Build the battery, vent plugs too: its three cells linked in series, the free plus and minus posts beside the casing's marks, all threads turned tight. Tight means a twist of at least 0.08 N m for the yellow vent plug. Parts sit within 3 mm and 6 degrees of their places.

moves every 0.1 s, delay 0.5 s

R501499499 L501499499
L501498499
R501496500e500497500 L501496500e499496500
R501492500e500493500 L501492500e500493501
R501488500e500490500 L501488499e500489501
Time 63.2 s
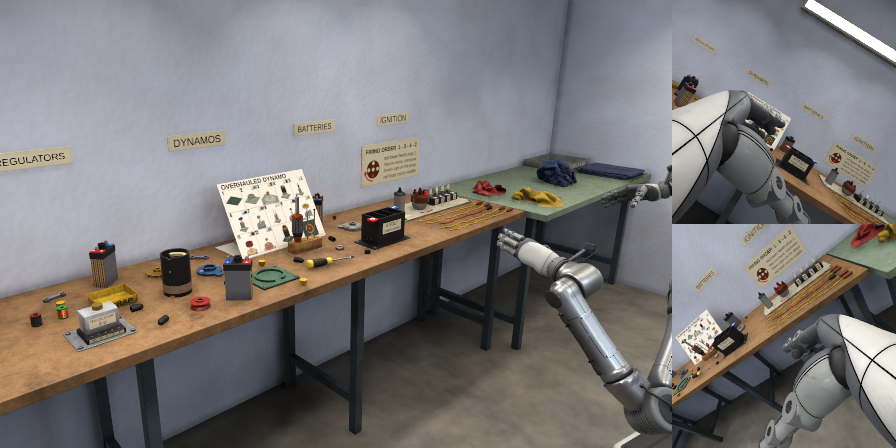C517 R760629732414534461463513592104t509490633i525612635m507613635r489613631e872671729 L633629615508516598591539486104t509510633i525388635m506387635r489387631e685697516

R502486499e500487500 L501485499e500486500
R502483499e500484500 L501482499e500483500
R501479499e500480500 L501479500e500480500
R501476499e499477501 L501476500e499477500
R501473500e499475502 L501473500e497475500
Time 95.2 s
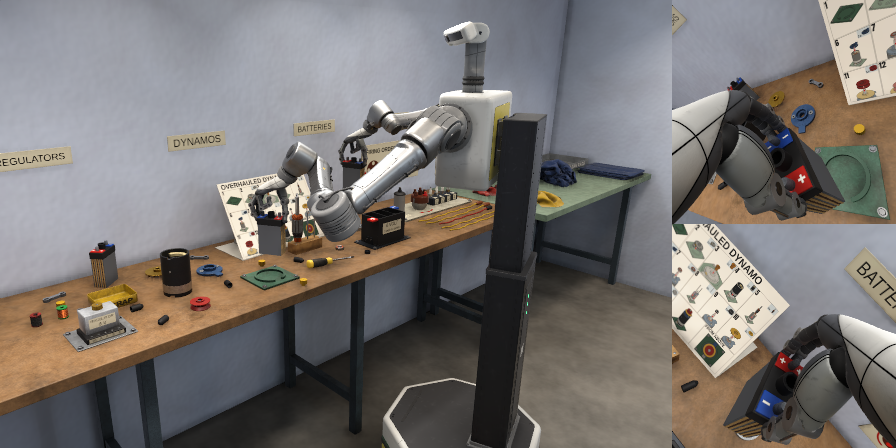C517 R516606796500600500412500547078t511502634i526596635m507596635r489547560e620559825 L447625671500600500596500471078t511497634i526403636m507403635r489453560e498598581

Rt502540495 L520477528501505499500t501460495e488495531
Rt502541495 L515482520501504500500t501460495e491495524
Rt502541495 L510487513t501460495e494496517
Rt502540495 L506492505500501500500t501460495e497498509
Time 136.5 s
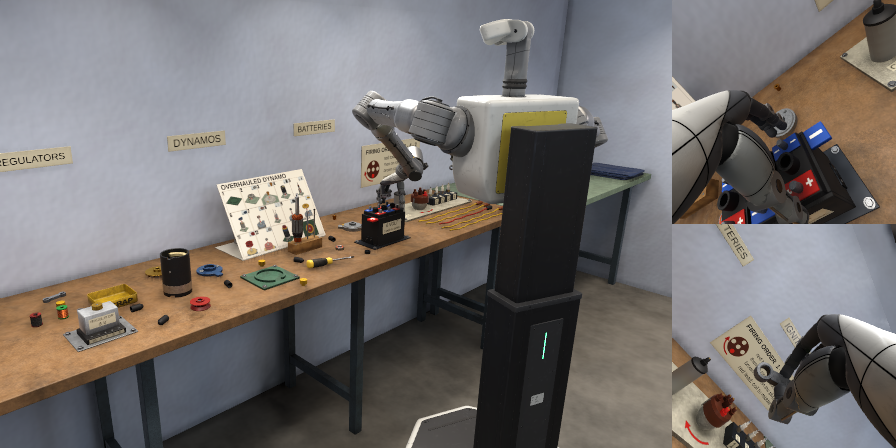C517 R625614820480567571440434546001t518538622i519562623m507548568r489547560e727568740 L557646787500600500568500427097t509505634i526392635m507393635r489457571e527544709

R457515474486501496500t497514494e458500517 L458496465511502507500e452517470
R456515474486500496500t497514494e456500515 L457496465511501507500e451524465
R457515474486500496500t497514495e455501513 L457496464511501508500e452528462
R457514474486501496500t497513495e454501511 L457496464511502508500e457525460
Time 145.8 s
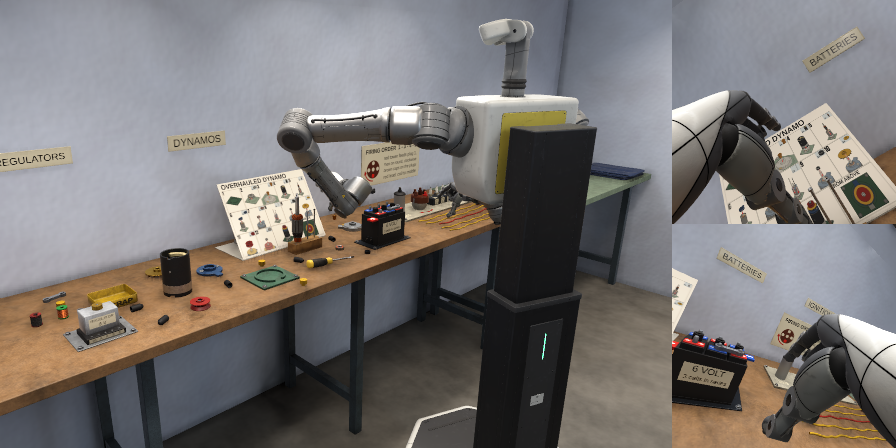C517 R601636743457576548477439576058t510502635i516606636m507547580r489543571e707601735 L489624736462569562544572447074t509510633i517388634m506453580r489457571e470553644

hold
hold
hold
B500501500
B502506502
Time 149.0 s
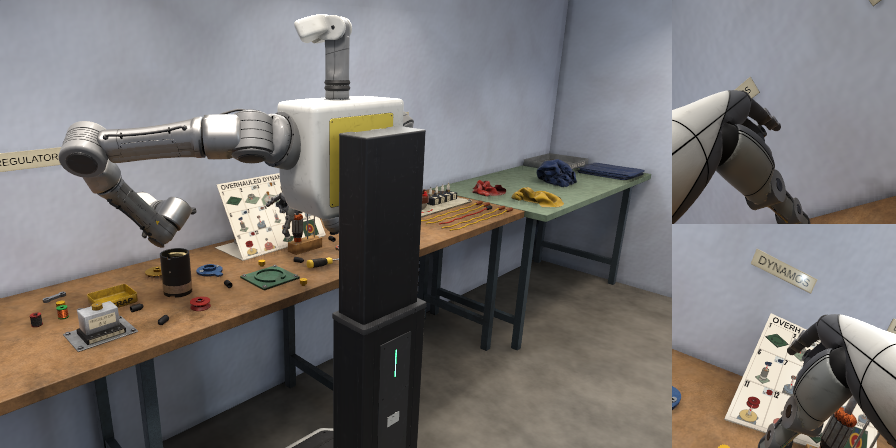C517 R444636698444576532453439564074t509490633i517612634m507547580r489543571e548601725 L340624655444569546559572464074t509510633i517388634m506453580r489457571e352553563

hold
hold
hold
hold
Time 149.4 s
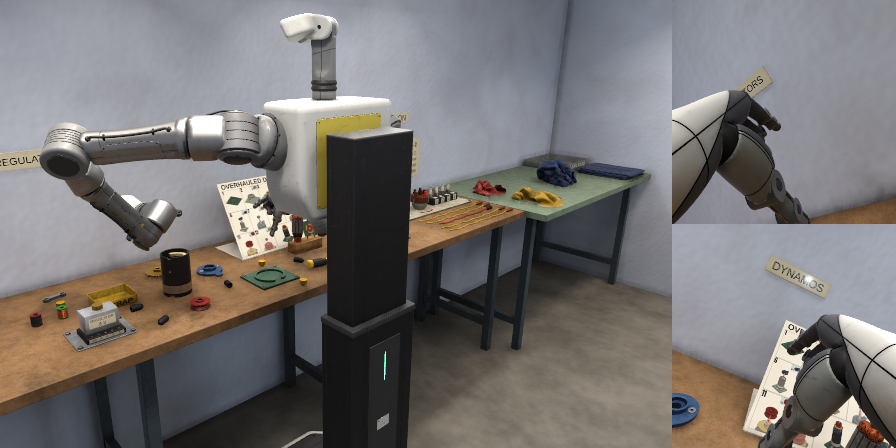C517 R436636694444576531452439563074t509490633i517612634m507547580r489543571e539601723 L332624649443569545559572465074t509510633i517388634m506453580r489457571e347553557

hold
hold
hold
hold
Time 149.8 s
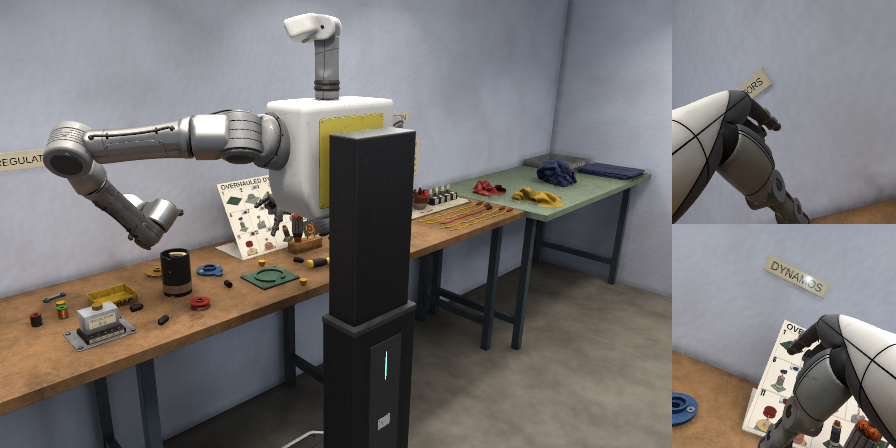C517 R437636694443576531452439563074t509490633i517612634m507547580r489543571e539601723 L333624649443569545559573465074t509510633i517388634m506453580r489457571e347553557

hold
hold
hold
hold
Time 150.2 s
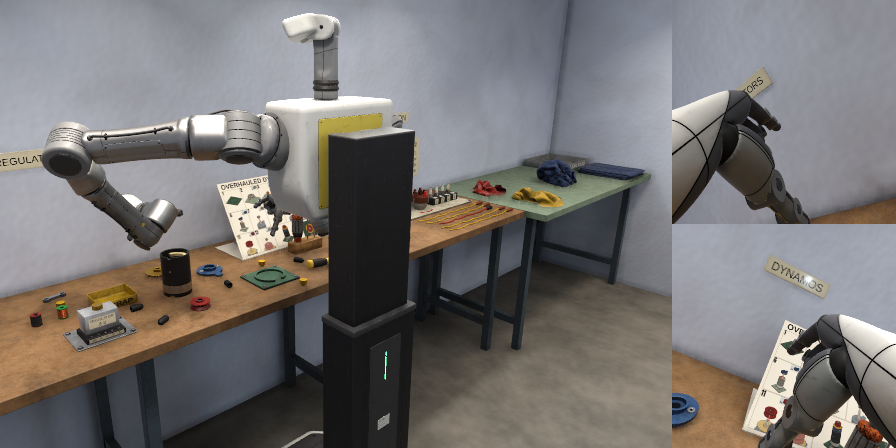C517 R437636694443576531452439563074t509490633i517612634m507547580r489543571e539601723 L333624649443569545559573465074t509510633i517388634m506453580r489457571e347553557

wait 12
R500507503498500496500t501507501i499492501 L494505497498500498500t501494501i500503501
R499516506495500491500t502510501i500488501 L485512494496500495500t501491501i499506501
R497526510492500485500t502511501i500487501e494491507 L476519491494500492500t502489501i500509501
R495533513489500481500t502510500i500490500e490487509 L469524489492500489500t502490500i500510500
R495538516488500478500t502510500i500490500e486486509 L463529487490500488500t502490498i500510500e502497485
R495540517487500477500t502511500i500490500e483486509 L460531486489500487500t502490495i500510497e501500488
R496539515488500478500t502511500i500490500e480487508 L459533484489500486500t502491492i500510494e501499495
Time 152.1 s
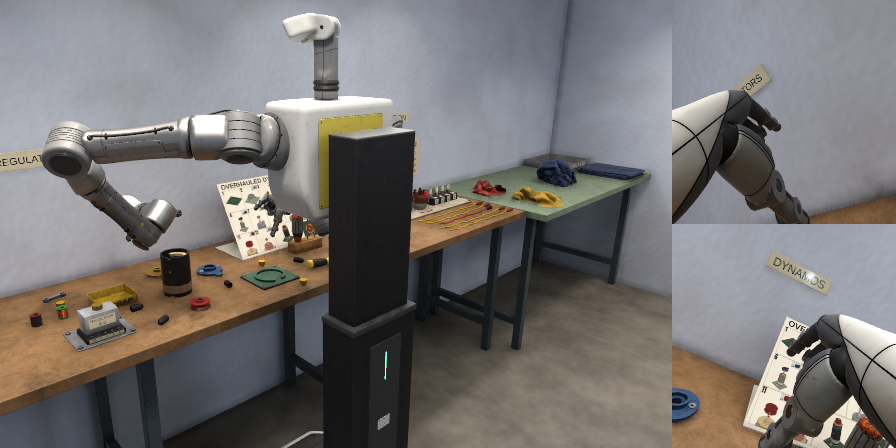C517 R437638695446579529450442564066t509494633i516607635m507547580r489543571e539601723 L331626649444571544561571464069t509507634i517389635m506453580r489457571e347553557

R496534514489500480500t502511500i500490500e478488507 L459531486489501486500t503491490i500509491e499498504
R497527511491500484500t502510500i500489500e480491505 L460532486489501487500t502491493i500509491e499502509
R498519508493500488500t501508500i500495500 L460532486489500487500t502490497i500509495
R500509504t500502500i500499500 L460532486489500486500i501509498
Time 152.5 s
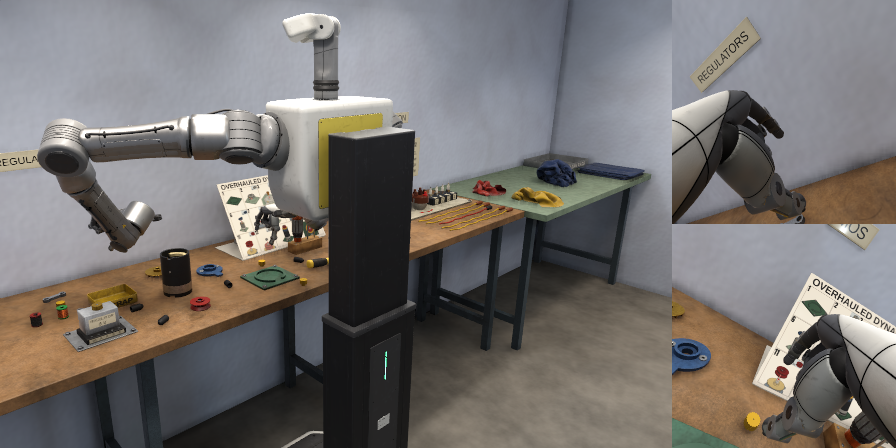C517 R435654700471594516437468571045t512508634i516592635m507547580r489543571e536597726 L318638644456583534570556456048t512492633i516403635m506453580r489457571e347551552

R501502501t499501499i500494499r500500499 L461532486489500486500
Rt500498500i500499500r501500500 L464530487489500488500t501498500i501506500
Rt500502500i500499500 L468526489491500490500t500497500i500505500
Rt500505500i500496500 L475519493493500493500t501496500
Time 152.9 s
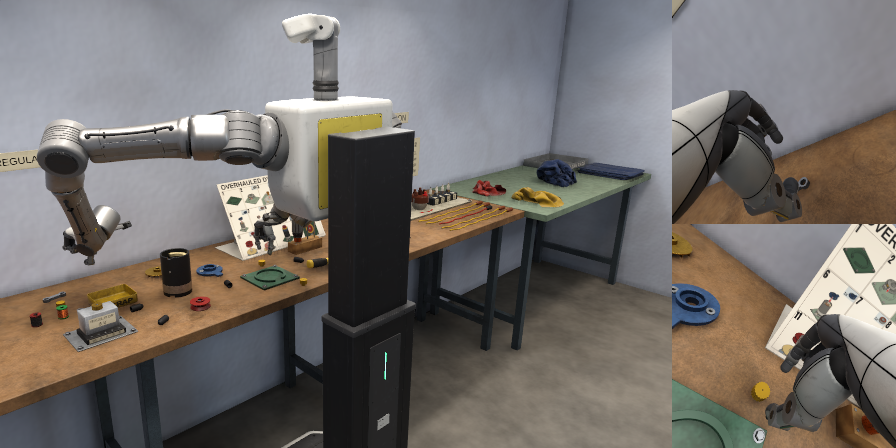C517 R434668705497600502433496574025t514521634i516578635m507547580r489543571e528593729 L301652637474594521579533448028t515480623i517418625m506453580r489457571e347551552

Rt501513498i502487497m500500497r499500497 L483513495495500495500t500499499i500502499
Rt500500501i500501500m499500501r499500500 L493506498497500498500t500495499i501506498m500500499r500500498
Rt499497501i499506501 L499501498t500498500i500501500m500499500r501500500
hold
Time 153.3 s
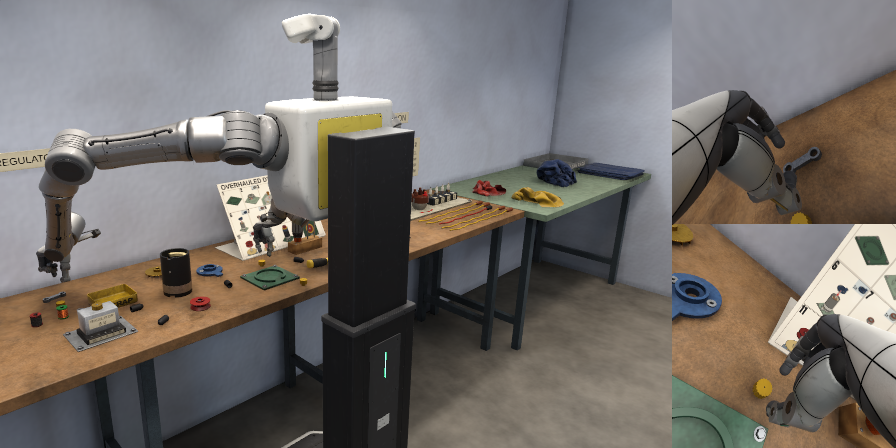C517 R434669705500600500432500574023t514522634i517576635m507547580r490543571e526592729 L285666631493600506583509445018t516474623i518426624m506453580r489457571e347558560

Lm500500501r500500501
Li500499500
hold
R500500500
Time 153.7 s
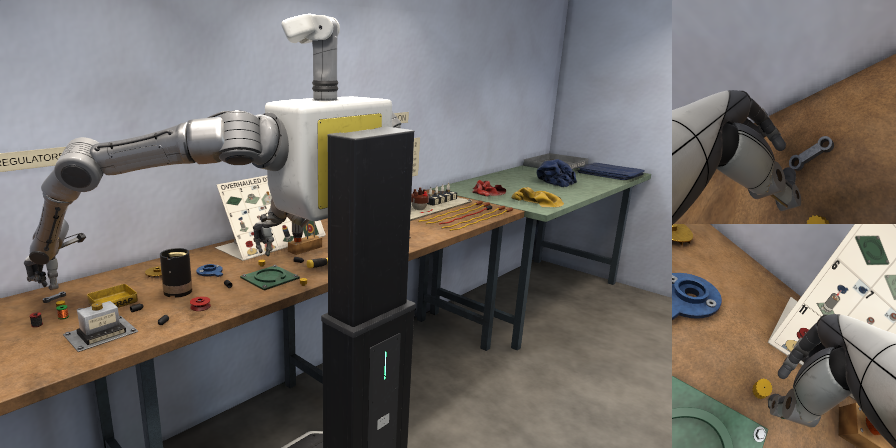C517 R434670705500600500432500574014t515528634i517571634m507546579r489543570e526592729 L279672629501600500583500444012t516470622i518431623m507453579r489457570e348564568

hold
R501500500
hold
hold
R498508500 L501506506
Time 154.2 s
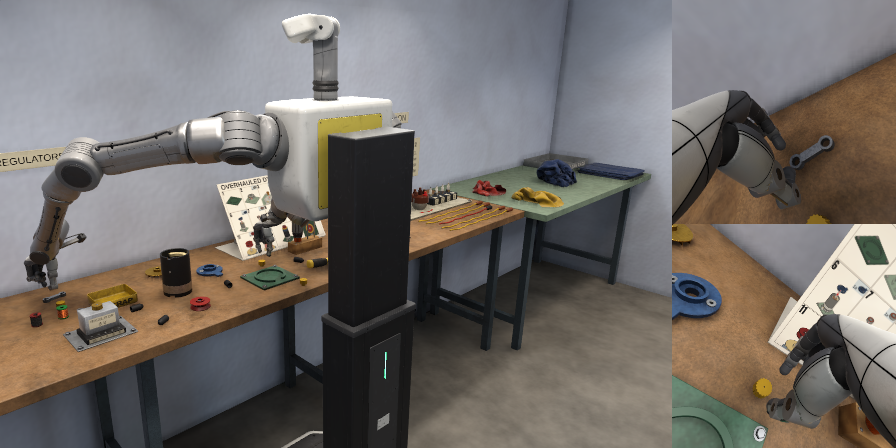C517 R434670705500600500432500574019t514525634i517576635m506547581r489543571e526592729 L279672629500600500583500444013t516470622i518429624m507453580r489457571e348564569

R495515500500500499500 L501513512
R495517500 L502517515
R497514501t501503500i500499500 L501516514500500500500
R500512500t501506500i500495500 L502514509
R501509499t501506500i500492500e497504497 L502511504t500498500i500502500
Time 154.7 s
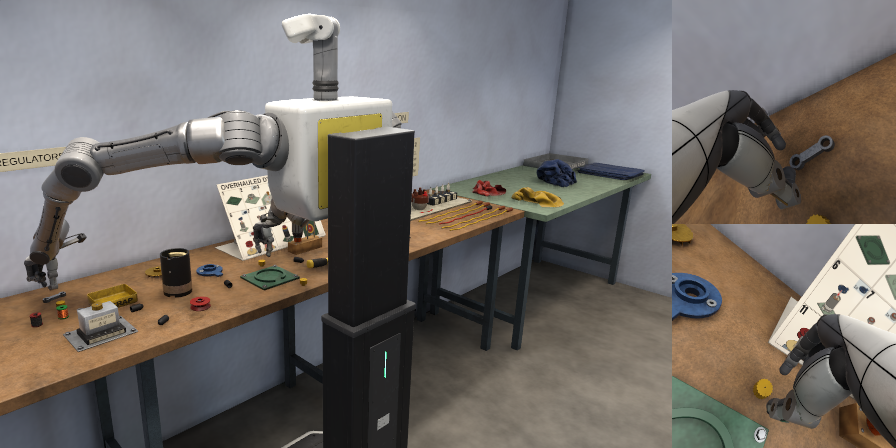C517 R434670705500600500432500574020t514525634i517576635m506547581r489543571e526592729 L279672629500600500583500444013t516470622i518429624m507453580r489457571e348564569

R502505499t501505500i500495500e497501499 L502509500t501495500i501505500
Rt501504500i500495500 L502508499t501495500
Rt500503499i500496499 L502505500t501495500i500505500
R501500500t501510497i502488496m500500497r500500498 Lt501495500i500505500
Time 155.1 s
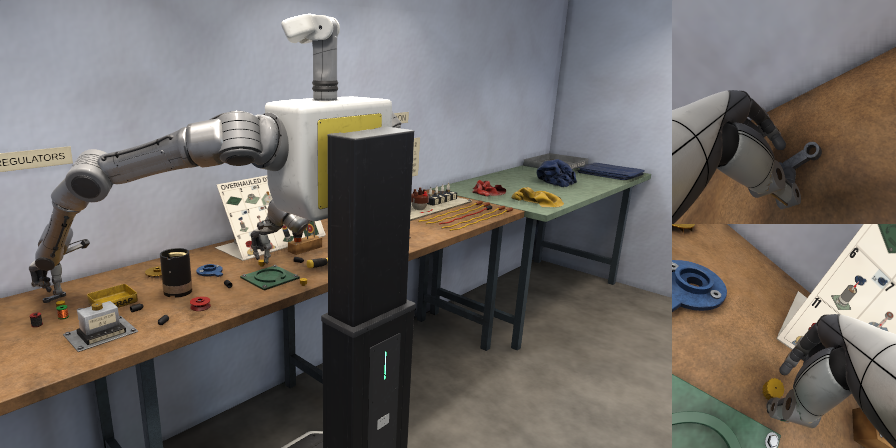C517 R432677706501600500432501574018t515527634i517575635m506547581r489543571e523596727 L278679635501600500583499444013t516470622i518429624m507453580r489457571e350572575

Rt502518494i503481493r500500497 L502500499t501495500
Rt502521493i503480493m500500496r500500497 Lt500501500i501505500
Rt502521493m500500497r500500497 Lt500497499i500503499
Rt502520493m500500497r500500497 Lt501491496i501508496m500500497r500499497
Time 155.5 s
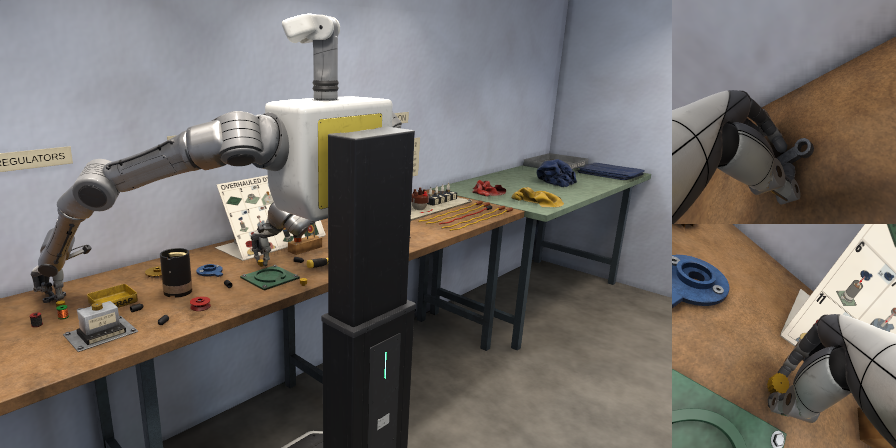C517 R432679705501600500432500574010t515532635i517570636m506547580r489543571e523597726 L278683635500600500583500444006t517465622i519433624m507453580r489457571e352578577

Rt502520493m500500497r500500497 Lt502485494i502512494r500500497
Rt502520493m500500497r500501497 Lt501485494i502512494m500500496r500500497
R501498500t502520494m500500497r500501497 L502498499t501486495m500500497r500500497
R501492500t502520494m500500497r500501497 L502491499t501486495m500500497r500500497
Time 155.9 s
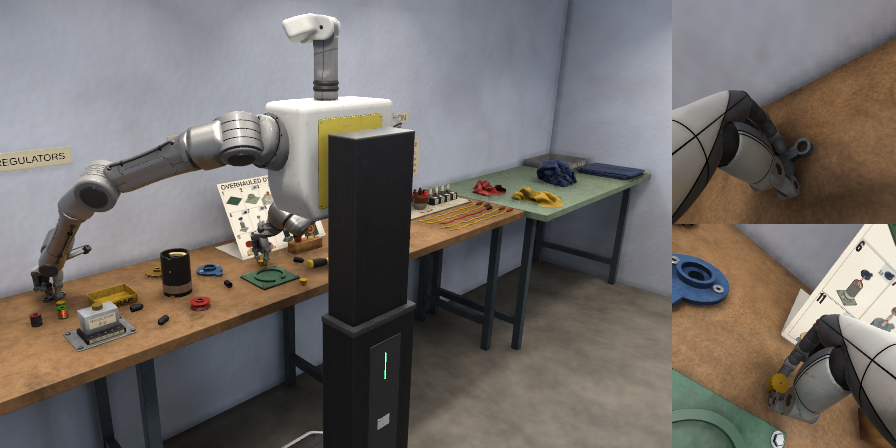C517 R432679706501600500432500574008t516533634i517568635m506547577r489543568e523597726 L278683636500600500583500445002t517463623i519436624m507453580r489457571e353579577

R501483501500500501500t502520494m500500497 L502482499t501486495m500500497r500500497
R502472503501500501500t502520493m500501497r500501498 L505470499501500501500t501486495m500500497r500499497
R502465508502499502500t502520493e503479511 L512463500502499503500t501486495m500500497r500499497
R503461519505498503500t502520493m500501498r500502499e507473514 L524460502505499507500t501486495m500500497r500499497e490458478
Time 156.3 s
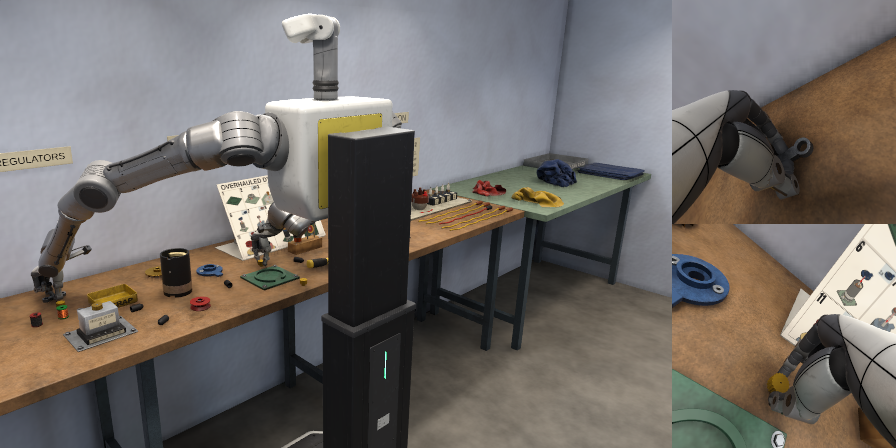C517 R432679706501600500432500574008t516533634i517568635m507547573r489544564e523597726 L278684636500600500583500445000t518461622i519437623m507453576r489457568e353579577

R504462530507497504500t502520494e513471514 L536461506508498510500t501486494m500499497e493467468
R505462537509496504500t502519494 L543461508511498512500t501486494r500499498e497477464
R504462539510495504500t502519494 L545461509512498513500t501486494m500499498e499485470
R505463540510496504500t502520493 L545462510512498513500t501486495m500499499r500498499e500491479
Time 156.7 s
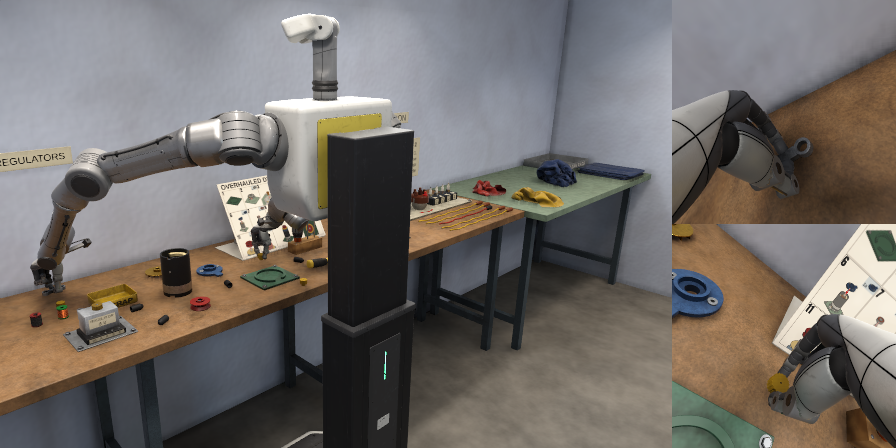C517 R432671707500600501432499574008t516533634i517568635m507548569r489545561e524595727 L279676636499600501583501445000t518461622i519437623m507453572r489456564e350571575

R504463540510496504500t502520493 L545463510512498513500t501486495e501494483
R504463541511496504500t502520493 L544463509512499513500t501486495e501498488
R504463540511495504500t502520494 L544464509512499513500t501486494e501503493
R505464540511496504500t502519494 L545465509513498513500t501486494e500504501
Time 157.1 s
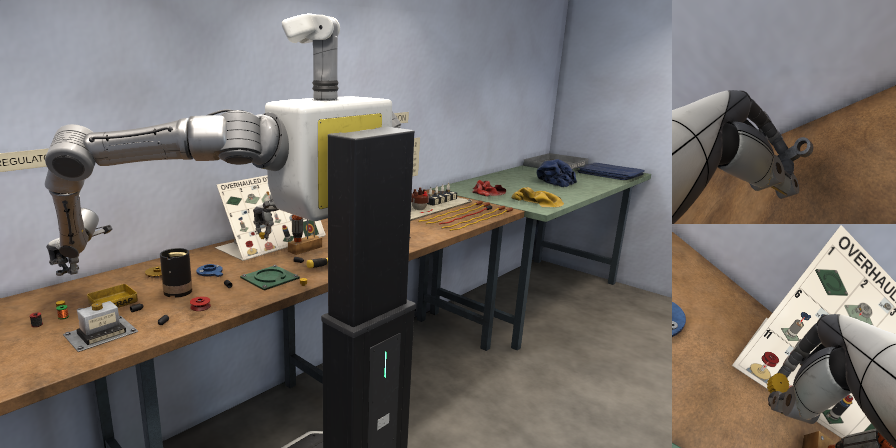C517 R433655720494599511429488569009t516533634i517568635m507548567r489547560e529583733 L293660638483598512583521448000t518461622i519437623m507452569r489455561e347555562

R507464539511496504500t502519494 L544466509513498513500t501486494
R512464537511496504500t502520493 L541468509511499512500t501486494
R519464535512495504500t502520493 L536472508510499511500t501486494
R532470527513495504500t502520493e537480493 L528478506508499508500t501486494
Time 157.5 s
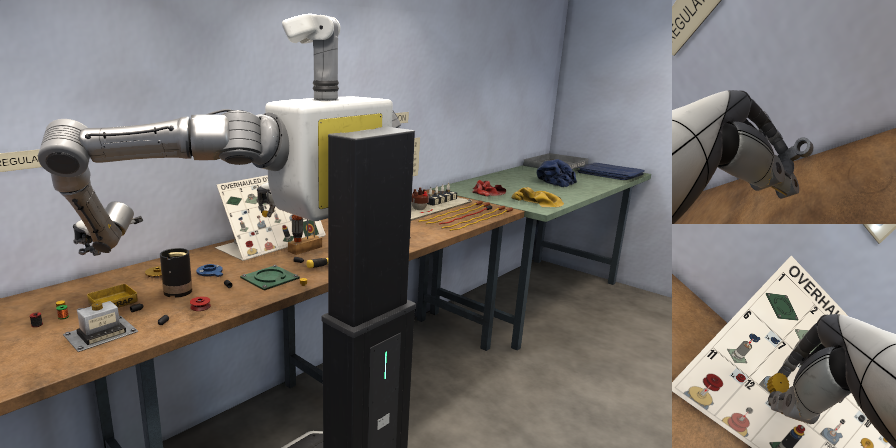C517 R433640737487596525426474562009t516533634i517568635m507548567r489547560e537571737 L310644643464589528578545456000t518461622i519437623m507451568r489453560e347551553

R544475518514495504500t502519494 L521485504506499506500t501486495
R552482508513496504500t502519494i503480493 L511492502t501486495
R554488502512496503500t502519494 L505498500t501486494
R552492498511497502500t502520494 Lt501486494
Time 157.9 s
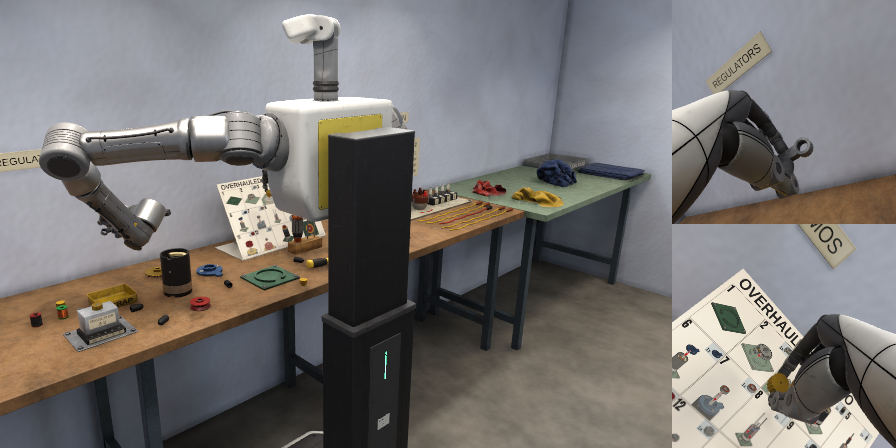C517 R436624754480590539424461552009t516533634i517568635m507548567r489547560e547561737 L327629647449576541569564467000t518461622i519437623m507451568r489453560e347553553

R548494497510497502500t502520493 Lt501486494
R538495497507498502500t502520493 Lt501486494
R528497498505498501500t502520493 Lt501486494
R514499498t501519494 Lt501486494
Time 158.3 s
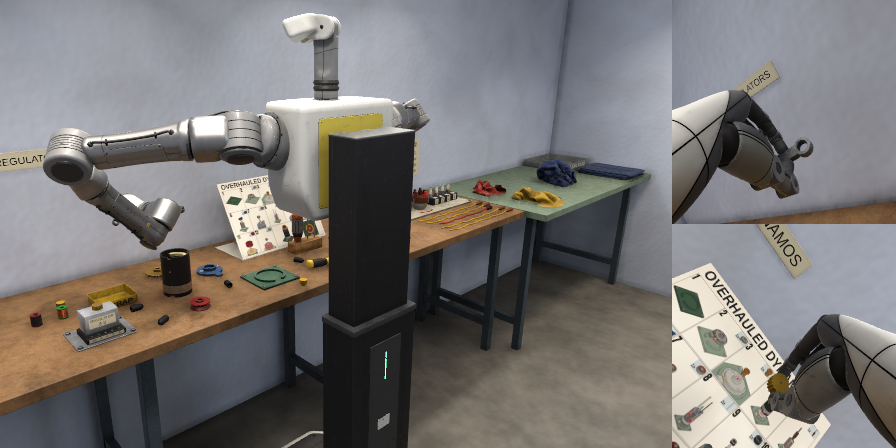C517 R454615761473580554424448538009t516533634i517568635m507548567r489547560e566553732 L333624649443569545565571473000t518461622i519437623m507451568r489453560e347557555

R505500499t501519494 Lt501486494
Rt501519494 Lt501486494
Rt501520494 L500499499t501486494
Rt502520493 Lt501486494
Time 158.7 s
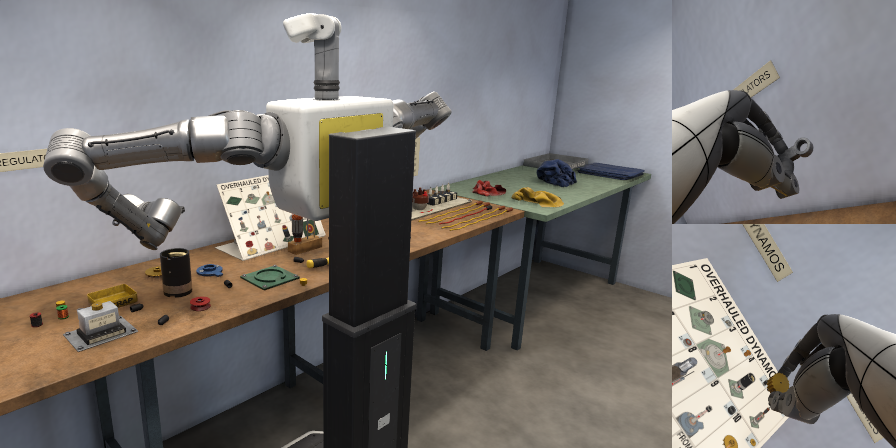C517 R472612761469572562424442528009t516533634i517568635m507548567r489547560e582547724 L334624649443569545565571473000t518461622i519437623m507451568r489453560e347557555

Rt502520493 Lt501486494
R501498498t502520493 L500498498t501486494
Rt501519494e497497502 L499499498t501486494
R500498498t501519494 L500499498t501486494
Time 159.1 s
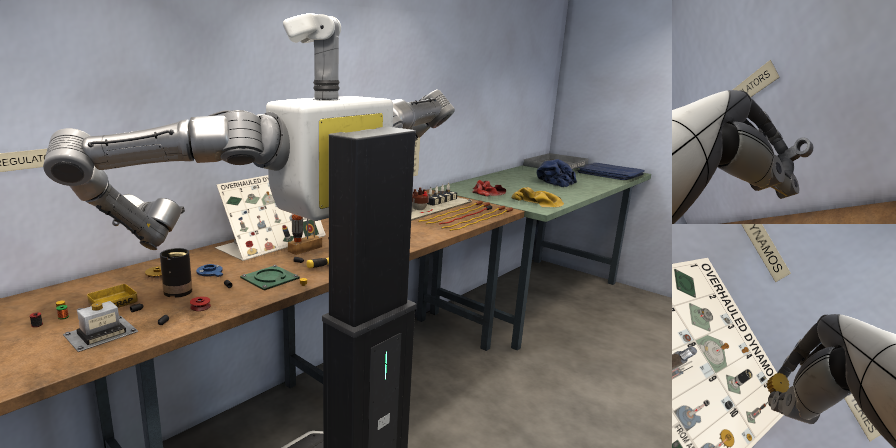C517 R474612761468571563423442527009t516533634i517568635m507548567r489547560e584545723 L333624649443569545565571472000t518461622i519437623m507451568r489453560e347557556

Rt501519494 Lt501486494
Rt501520494 Lt501486494
Rt501520493 Lt501486494
Rt501520493 Lt501486494 B500497498
Rt501520493 Lt501486494 B499490493
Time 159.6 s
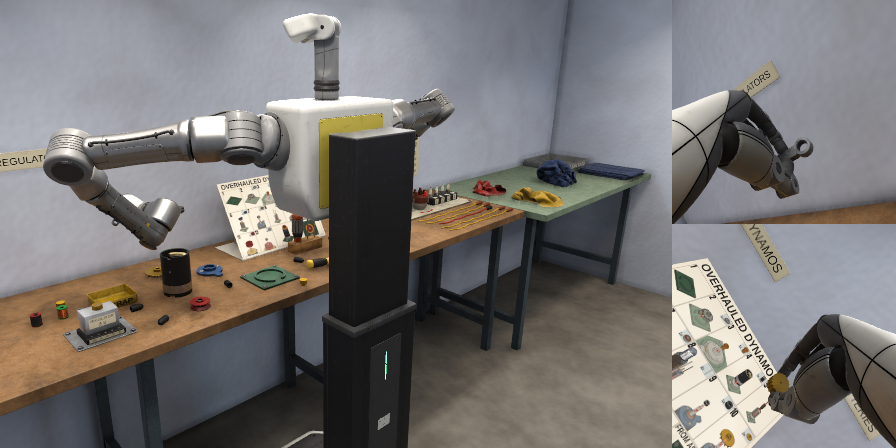C517 R474611761468571563424441527009t516533634i517568635m507548567r489547560e584544723 L333624649443569545565571472000t518461622i519437623m507451568r489453560e347557555

Rt501520494 Lt501486494 B498478486
Rt501519494 Lt501486494 B497466478
R507501503500500501500t501519494 Lt501486494 B496455470
Rt501520493 Lt501486494 B495447464
Rt501520493 Lt501486494 B494440460
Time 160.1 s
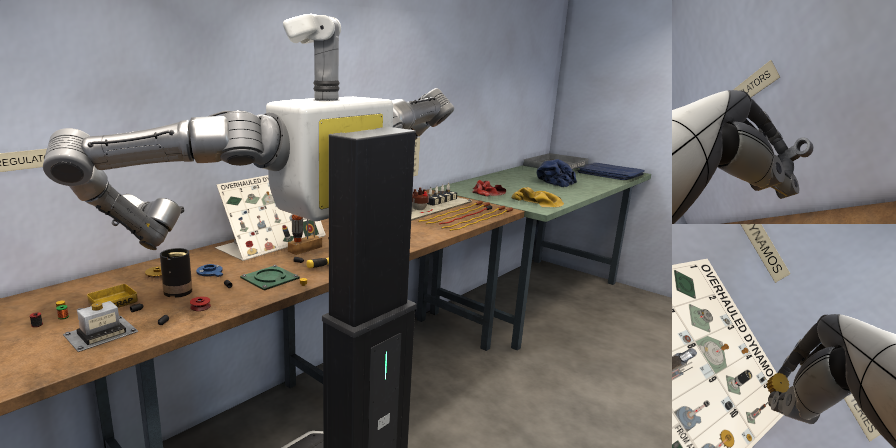C517 R474611761468571563423442527009t516533634i517568635m507548567r489547560e584544723 L333624649443569545565571472000t518461622i519437623m507451568r489453560e347557555

Rt501520493 Lt501486494 B493436457
Rt501520494 Lt501486494 B492433455
R501499498t501519494 Lt501486494 B492433455
Rt501519494 Lt501486494 B493435456
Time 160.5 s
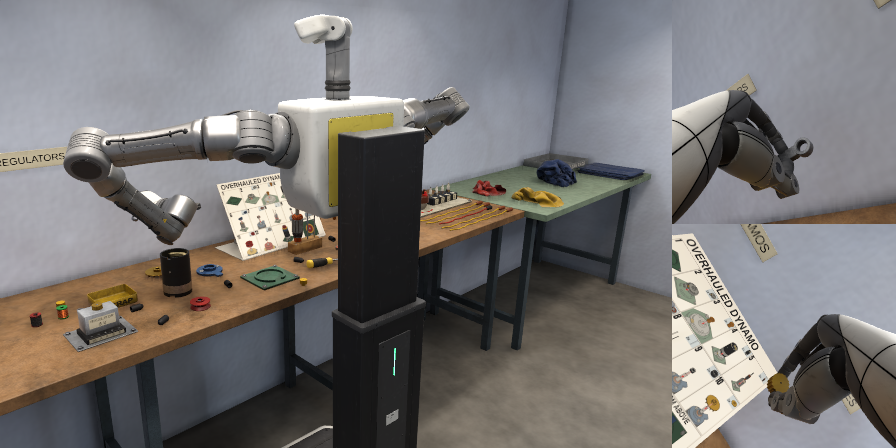C517 R494611769472571565425442532009t516533634i517568635m507548567r489547560e603544725 L347624666447569549563571469000t518461622i519437623m507451568r489453560e356557572

Rt501520493 Lt501486494 B493439458
Rt501520493 Lt501486494 B494445463
Rt501520493 Lt501486494 B495454469
Rt501520494 Lt501486494 B497464476
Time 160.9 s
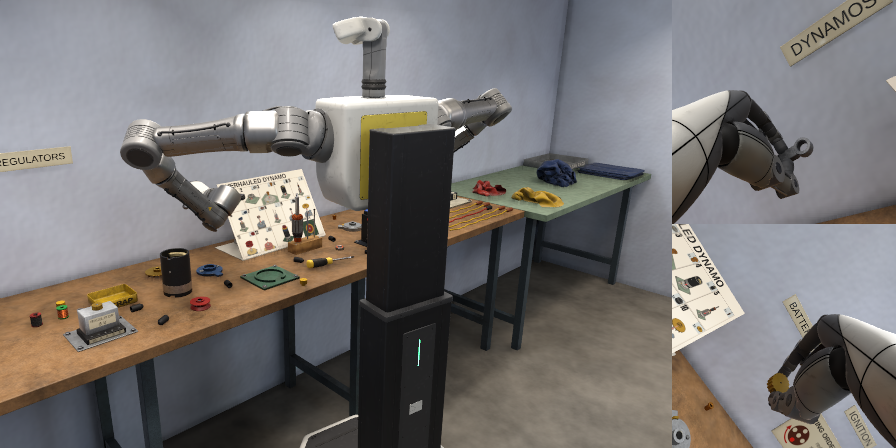C517 R539611784480571568430441540009t516533634i517568635m507548567r489547560e640544727 L380624700453569555559571461000t518461622i519437623m507451568r489453560e377557605

Rt501519494 Lt501486494 B498475483
Rt501519494 Lt501486494 B499487491
Rt501520493 Lt500486494
Rt501520493 L497500498t500486494
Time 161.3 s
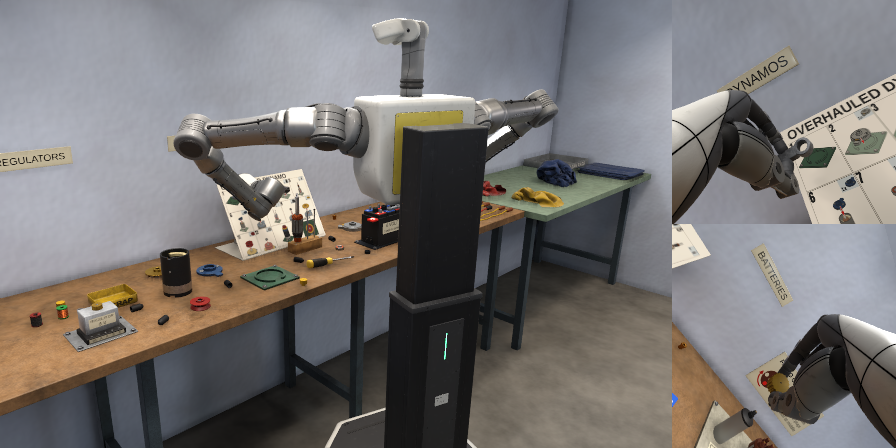C517 R584612793488571570435441549009t516533634i517568635m507548567r489547560e677544724 L416624729459569560553571454000t518461622i519437623m507451568r489453560e401557635

Rt501520493 Lt500486494
Rt501520494 Lt500486494
Rt501519494 Lt500486494
Rt501519494 Lt500486494
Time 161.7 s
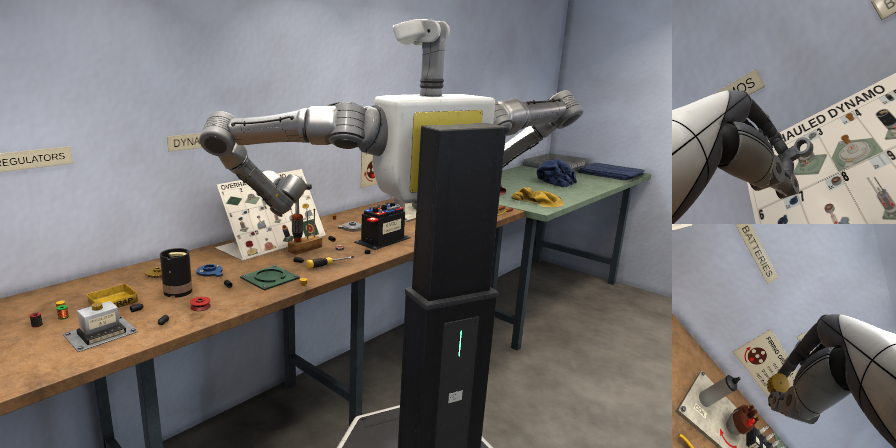C517 R604612795492571570438441552009t516533634i517568635m507548567r489547560e693544721 L433624739462569562551571452000t518461622i519437623m507451568r489453560e412557646

Rt501520493 Lt500486494
Rt501520493 Lt500486494
Rt501520493 Lt500486494
Rt501520494 Lt500486494
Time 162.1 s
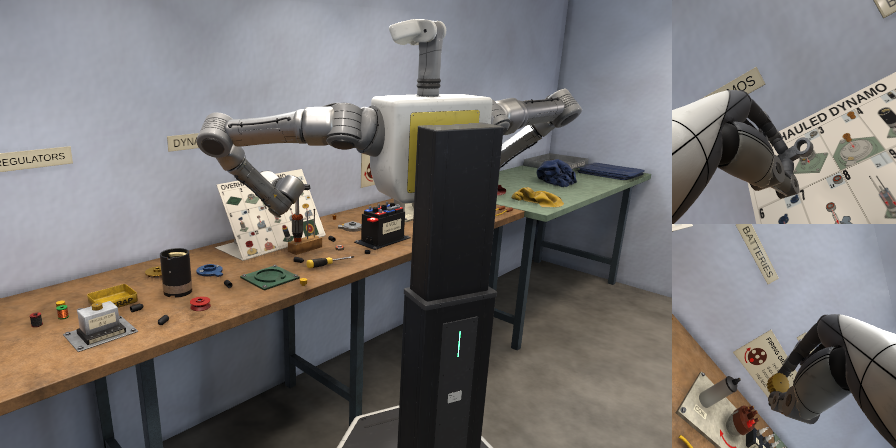C517 R603611795492571570438441552009t516533634i517568635m507548567r489547560e693544721 L431624739463569562551571452000t518461622i519437623m507451568r489453560e412557647

Rt501519494 L502497500t500486494
Rt501519494 L508491505498500499500t500486494
Rt501520493 L514484512496500497500t500486494
Rt501520493 L522476520494500496500t500486494
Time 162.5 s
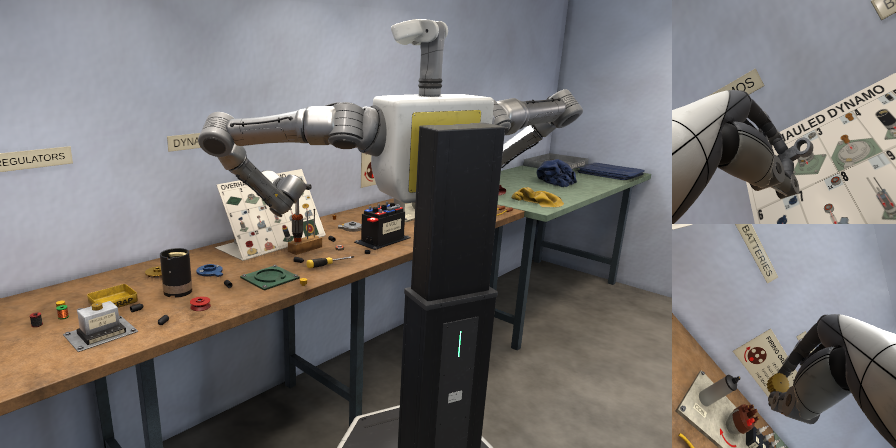C517 R603611795492571570438441552009t516533634i517568635m507548567r489547560e693544721 L432624739463569562551571452000t518461622i519437623m507451568r489453560e412557647

Rt501520493 L529473525493499495500t500486494e508484528
Rt501520494 L538477526491499495500t500486494e513488537
Rt501519494 L545486525490500494500t500486494e516493540
Rt501519494 L549497522490500494500t500486494e521501544
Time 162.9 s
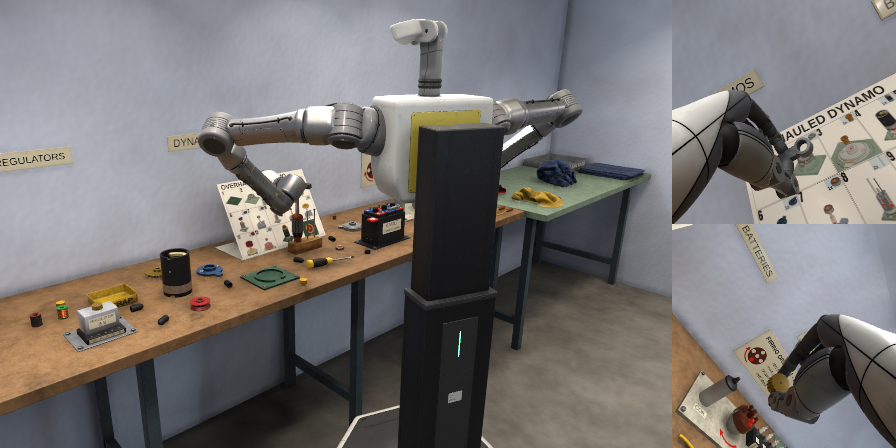C517 R603611795492571570438441552009t516533634i517568635m507548567r489547560e693544721 L433623740463570561551570451000t518461622i519437623m507451568r489453560e412557647

Rt501520493 L550505519491499494500t500486494e525506546
Rt501520493 L549511516491499494500t500486494e527511543
Rt501520493 L549516514491500494500t500486494e529515540
Rt501520494 L549516514492500494500t500486494e531515538
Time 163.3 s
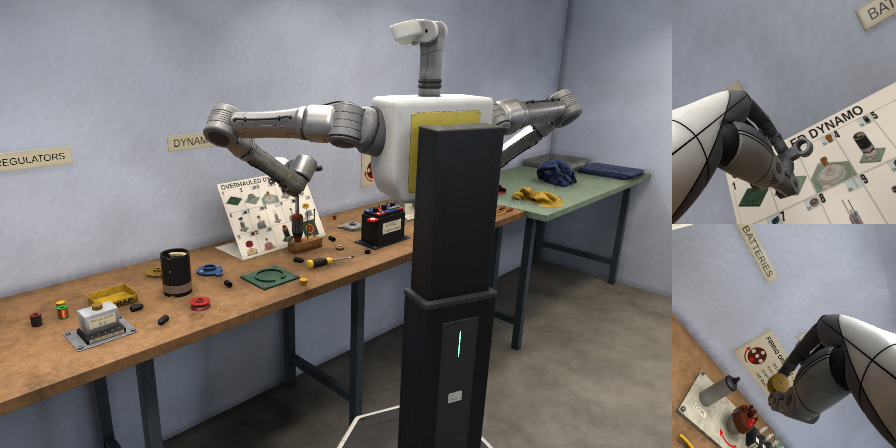C517 R603611795492571570438441552009t516533634i517568635m507548567r489547560e693544721 L444614750468578553556561445000t518461622i519437623m507451568r489453560e415551657

Rt501519494 L549517513492500494500t500486494e532513536
Rt501519494 L548517513491500495500t500486494e534513534
Rt501520493 L549517513491499495500t500486494e535515531
Rt501520493 L549517513491499494500t500486494e537514529
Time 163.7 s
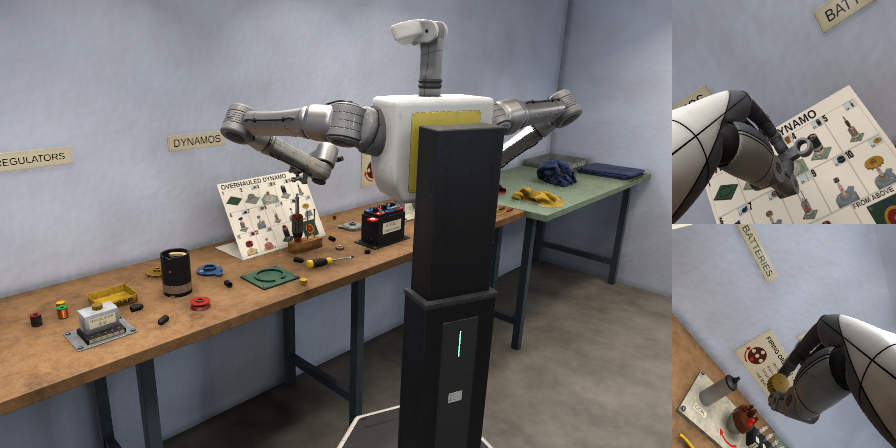C517 R603612795492571570438441552009t516533634i517568635m507548567r489547560e693544721 L465616758475587542562548438000t518461622i519437623m507451568r489453560e425553675

Rt501520493 L549517514492499494500t500486494e539514527
Rt501520494 L548517514492500494500t500486494e541515525
Rt501519494 L548518513492500494500t500486494e541514522
Rt501519494 L548517513492500494500t500486494e542512520
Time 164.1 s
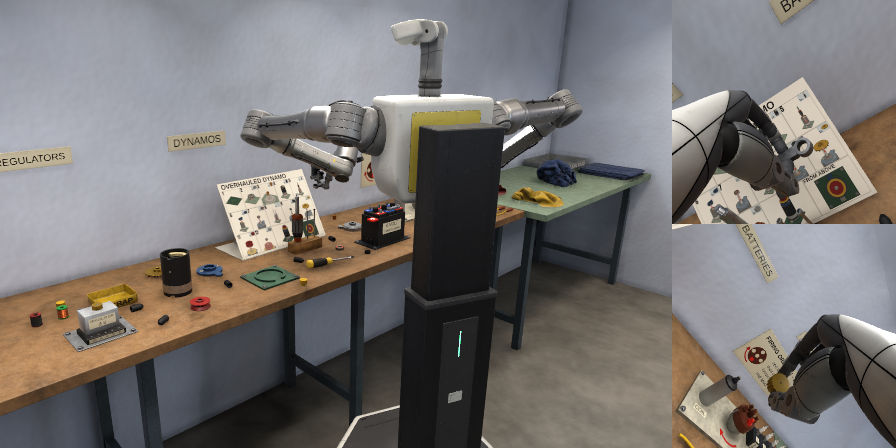C517 R603611795492571570438441552009t516533634i517568635m507548567r489547560e693544721 L486624764482594530565534433000t518461622i519437623m507451568r489453560e438559690

Rt501520493 L547516513492500495500t500486494e544512518
Rt501520493 L543515512493500495500t500486494e542512515
Rt501520494 L537512510494500495500t500486494e537510511
Rt501519494 L527509507495500496500t500486494e529506508
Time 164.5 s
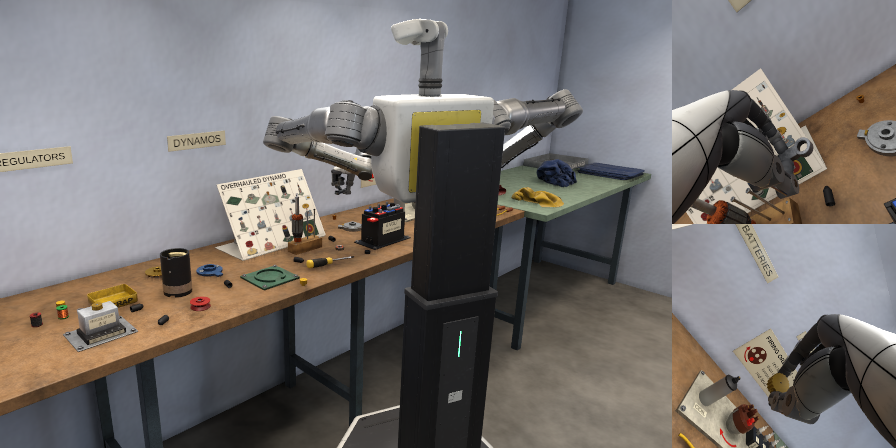C517 R603612795492571570438441552009t516533634i517568635m507548567r489547560e693544721 L507632770489598517569520430000t518461622i519437623m507451568r489453560e454565702

Rt501519494 L518505504497500498500t500486494
Rt501520493 L508502501t500486494
Rt501520493 Lt500486494
Rt501520493 Lt500486494
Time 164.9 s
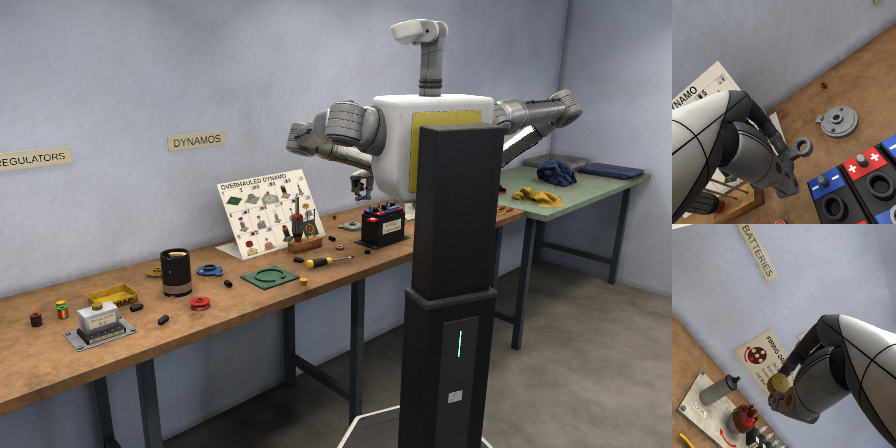C517 R603611795492571570438441552009t516533634i517568635m507548567r489547560e693544721 L527640776496600505570506429000t518461622i519437623m507451568r489453560e472570709

Rt501519494 Lt500486494
Rt501519494 L500499499t500486494
Rt501519494 L501501499t500486494
Rt501520494 L503502499500500499500t500486494
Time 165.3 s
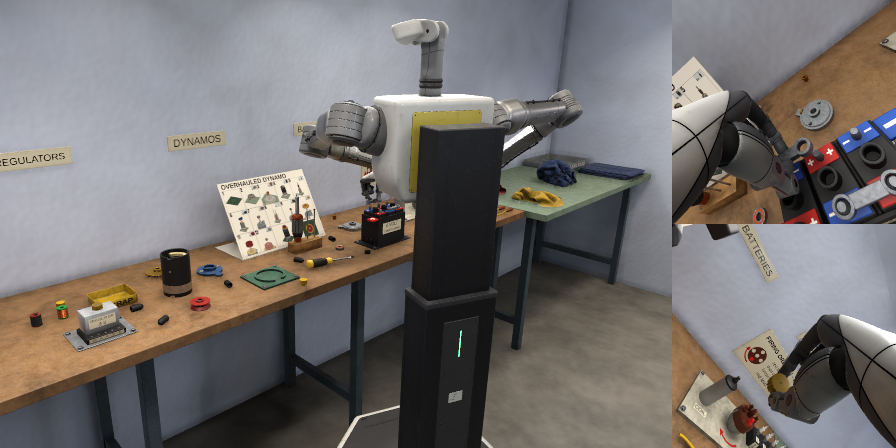C517 R603611795492571570438441552009t516533634i517568635m507548567r489547560e693544721 L536643778499600500570500429000t518461622i519437623m507451568r489453560e481572712

Rt501520494 L503503499t500486494
Rt501520493 L503503499t500486494
Rt501520493 L501504499t500486494
Rt501520493 L500504499t500486494
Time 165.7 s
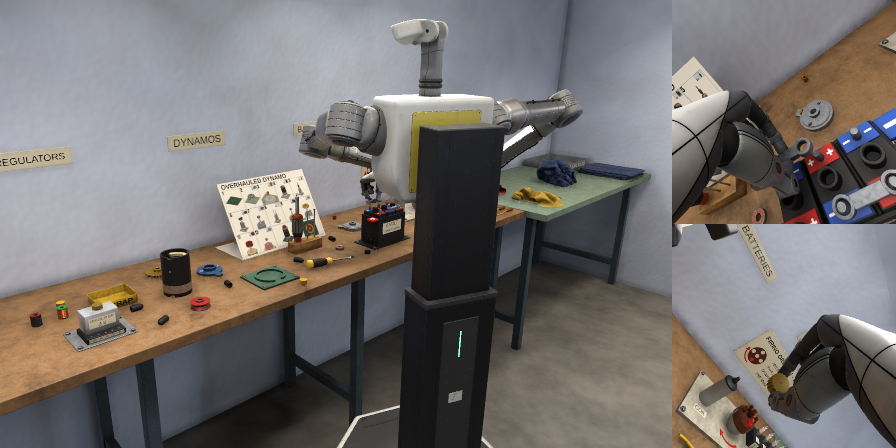C517 R603611795492571570438441552009t516533634i517568635m507548567r489547560e693544721 L536643778500600500570500429000t518461622i519437623m507451568r489453560e480572712

Rt501519494 L499504498t500486494
Rt501519494 L500504498501501500500t500486494
Rt501519494 L500504498t500486494
Rt501520494 L499504499t500486494
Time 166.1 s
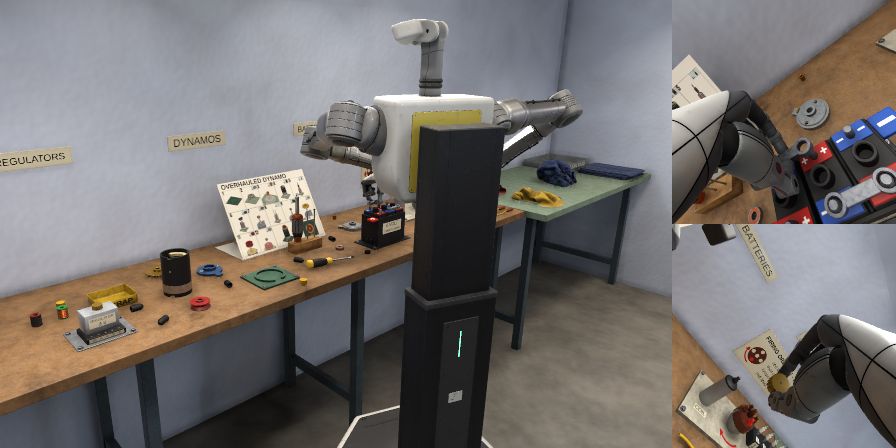C517 R603611795492571570438441552009t516533634i517568635m507548567r489547560e693544721 L537645778501600500570499429000t518461622i519437623m507451568r489453560e482573712

Rt501520493 L499504499t500486494
Rt501520493 L499504499t500486494
Rt501520493 L499504499t500486494
Rt501519494 L499504499t500486494
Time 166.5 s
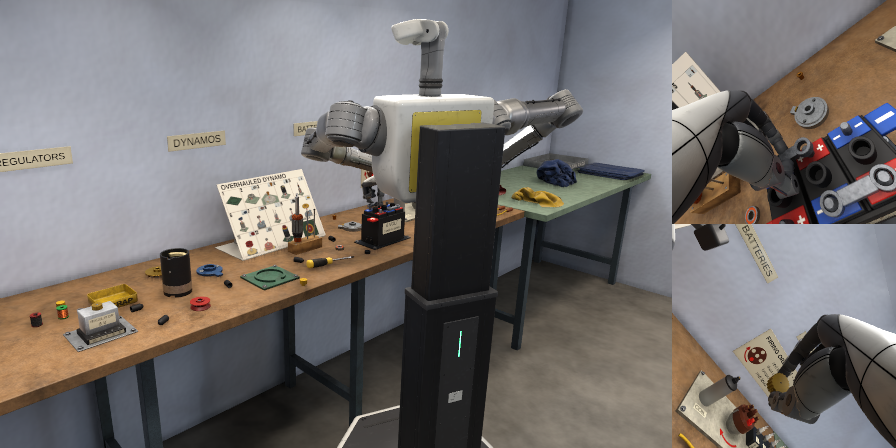C517 R603611795492571570438441552009t516533634i517568635m507548567r489547560e693544721 L537647778500600500570500428000t518461622i519437623m507451568r489453560e482575711

Rt501519494 Lt500486494
Rt501519494 L499499499t500486495
Rt501520494 Lt500486495
Rt501520494 Lt500486495
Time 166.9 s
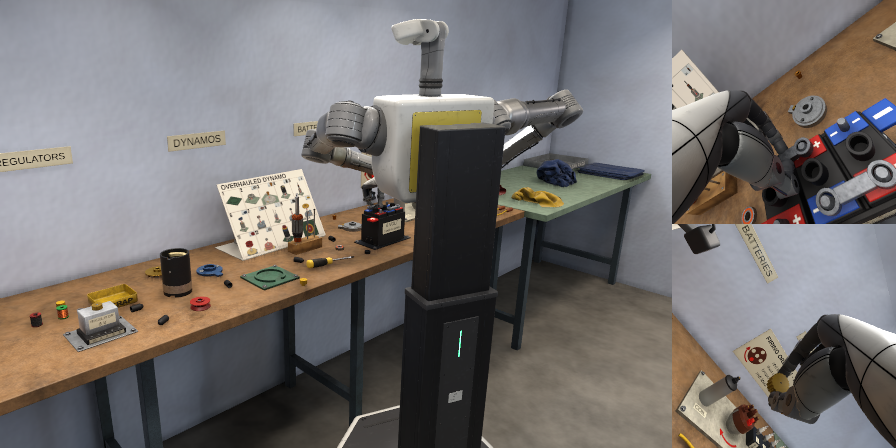C517 R603611795492571570438441552009t516533634i517568635m507548567r489547560e693544721 L537649778500600500570500428000t518461622i519437623m507451568r489453560e483576711

Rt501520493 Lt500486495
Rt501520493 Lt500486494
Rt501520493 Lt500486494
Rt501519494 Lt500487495i502511495
